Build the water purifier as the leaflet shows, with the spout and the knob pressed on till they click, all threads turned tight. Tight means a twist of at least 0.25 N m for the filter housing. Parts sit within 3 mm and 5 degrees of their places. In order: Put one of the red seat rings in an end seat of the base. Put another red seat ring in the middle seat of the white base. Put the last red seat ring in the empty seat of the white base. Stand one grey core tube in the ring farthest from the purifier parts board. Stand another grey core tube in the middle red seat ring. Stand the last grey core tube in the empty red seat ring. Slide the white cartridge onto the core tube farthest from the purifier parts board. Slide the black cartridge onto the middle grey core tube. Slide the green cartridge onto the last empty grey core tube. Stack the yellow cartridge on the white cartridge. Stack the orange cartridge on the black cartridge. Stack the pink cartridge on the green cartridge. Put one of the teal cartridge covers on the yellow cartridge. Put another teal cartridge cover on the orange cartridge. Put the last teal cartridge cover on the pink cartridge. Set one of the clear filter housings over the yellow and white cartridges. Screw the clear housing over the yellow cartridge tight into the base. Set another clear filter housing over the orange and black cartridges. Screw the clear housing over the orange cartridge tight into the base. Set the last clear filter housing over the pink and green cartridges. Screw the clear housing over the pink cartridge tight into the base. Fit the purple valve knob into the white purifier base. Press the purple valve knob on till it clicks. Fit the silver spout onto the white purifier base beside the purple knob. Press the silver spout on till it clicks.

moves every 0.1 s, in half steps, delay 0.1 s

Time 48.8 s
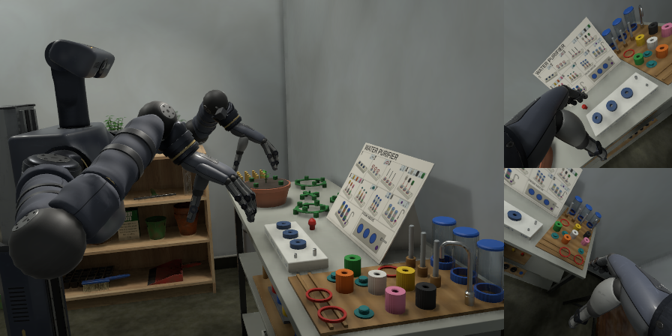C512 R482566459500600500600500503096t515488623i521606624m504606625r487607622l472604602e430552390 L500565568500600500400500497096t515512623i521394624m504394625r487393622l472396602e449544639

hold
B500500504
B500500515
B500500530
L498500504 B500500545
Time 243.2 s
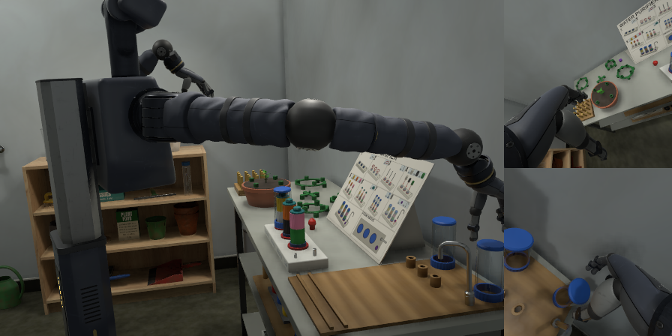C512 R625587473500600501595500530078t514500625i524593626m506593626r490540566l478539560e526523448 L448520661500600500406500465096t515512623i521394624m504394625r487393622l472396602e359515659

hold
hold
R500500497
hold
hold
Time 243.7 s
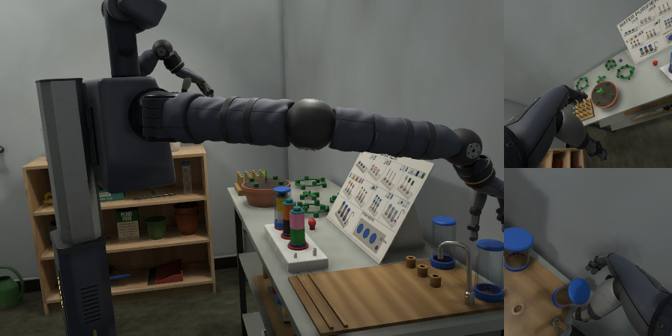C512 R625587473500600501595500530078t514500625i524593626m506593626r490540566l478539560e526523448 L448520661500600500406500465096t515512623i521394624m504394625r487393622l472396602e359515659

hold
R500502500t501504500i500496500m500495500
R500506500
R500516500t500504500i500496500
R500524500t500504500i500496500m500495500
R500526500t500504500i500496500m500495500
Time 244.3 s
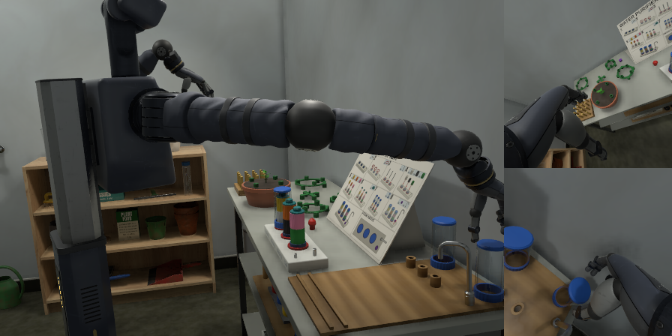C512 R625589473500600501595500530070t515504625i523590626m506588626r490540566l478539560e526523449 L448520661500600500406500465096t515512623i521394624m504394625r487393622l472396602e359515659

R500524500t500504500i500496500m500495500
R500518500t500504500i500496500m500495500e504500507
R500512500t500504500i500496500m500495500e503498506
R500504500t500504500i500496500m500495500
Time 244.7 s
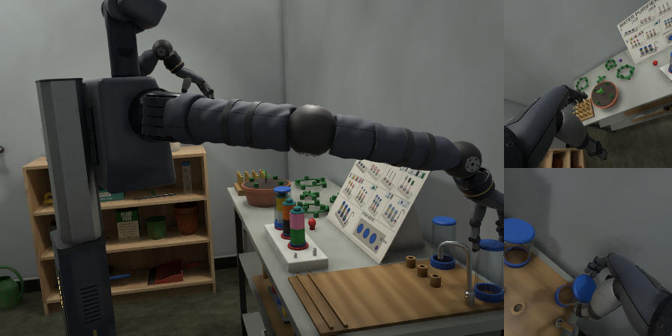C512 R625594473500600501595500530061t515508625i523585626m506583626r490540566l478539560e527525450 L448520661500600500406500465096t515512623i521394624m504394625r487393622l472396602e359515659

R499502499499500501500t500504500i500495500m500495500
Rt500504500i500495500m500494500
R500500500t500499500i500495500m500500499
Ri500495500
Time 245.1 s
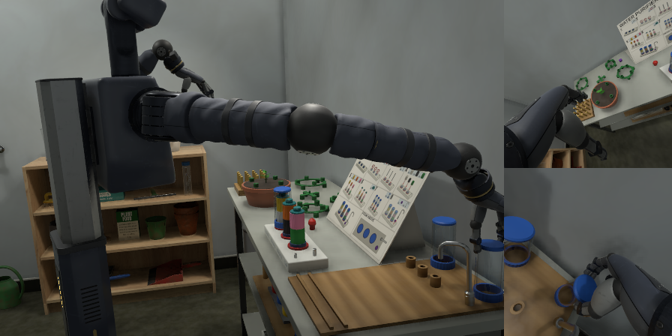C512 R625594472500600500595500530053t515511625i523580626m506578626r490540566l478539560e527525451 L448520661500600500406500465096t515512623i521394624m504394625r487393622l472396602e359515659

Ri500498500
R500496500t500508500i500498500m500495500
R497490503t501516499i500495499m500492499r500500497l501500497
R479476519500498500500t501520497i499492498m500490498
R458464537500496500500
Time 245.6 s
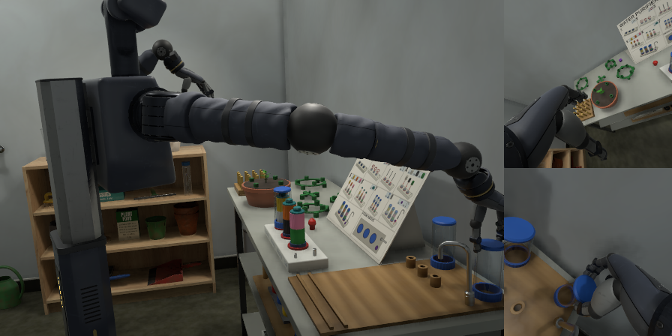C512 R625594473500600500595500530050t515511625i524577626m506577625r490540565l479539559e527525450 L448520661500600500406500465096t515512623i521394624m504394625r487393622l472396602e359515659

R439458555501494499500t501518497i499490498m500489497r500500497l501500498
R428460564500494500500l501500498
R422466569500496500500i499491499m500490498r500500497l500500498
R422470572500496500500r500500497l500500498
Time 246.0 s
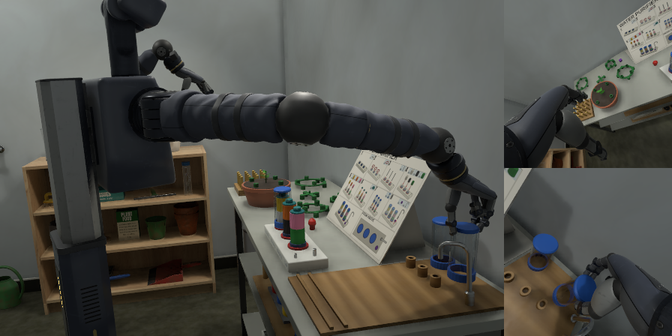C512 R613586483500600500594500533049t516512624i524576625m506576625r491540561l479539556e521519440 L448520661500600500406500465096t515512623i521394624m504394625r487393622l472396602e359515659

R422472572501494501500
R422470572501494501500r499501497l500501498e488490487
R421472571501494501500e492490491
R422472569501494501500e495492494
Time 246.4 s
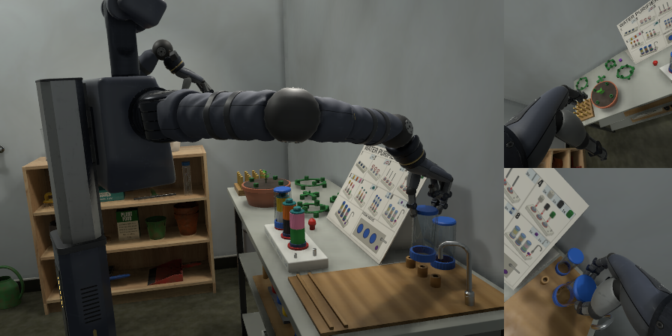C512 R597580498500600500593500537049t516512624i524576625m506576625r490540558l479540553e516516435 L448520661500600500406500465096t515512623i521394624m504394625r487393622l472396602e359515659

R424474571499494501500r500501499l500501499e500494500
R422472572499494501500e505492506
R422472572501494501500e511488515
R424472571501494501500r500501499l500501499
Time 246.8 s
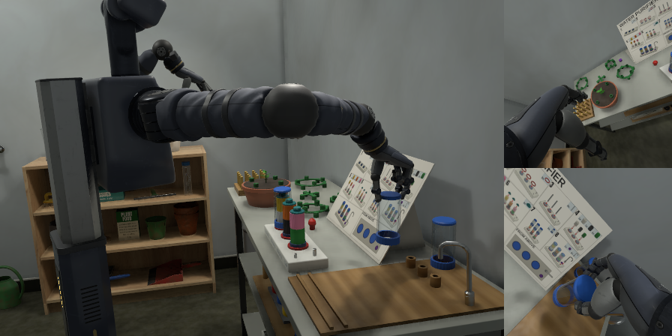C512 R580574513500600500592500540049t516512624i524576625m506576625r490541557l478541552e516515434 L448520661500600500406500465096t515512623i521394624m504394625r487393622l472396602e359515659

R424472571500494500500
R422470572500494500500
R422472569500494503500
R424472571500494503500e529478544
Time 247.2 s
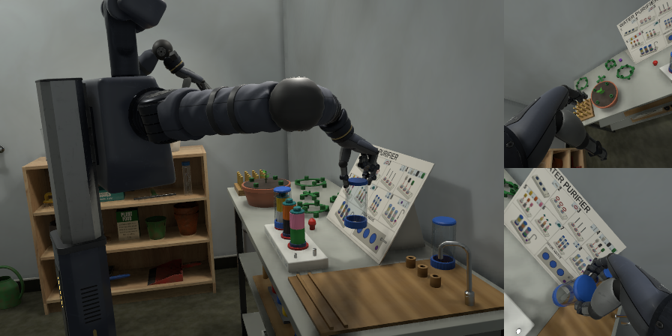C512 R564568528501600500590499544049t516512624i524576625m506576625r490542556l478542551e520512439 L448520661500600500406500465096t515512623i521394624m504394625r487393622l472396602e359515659

R424472571500494500500e531472556
R422472572500494500500e532472560
R422474572500494500500e532472568
R422474569500494500500e528468577
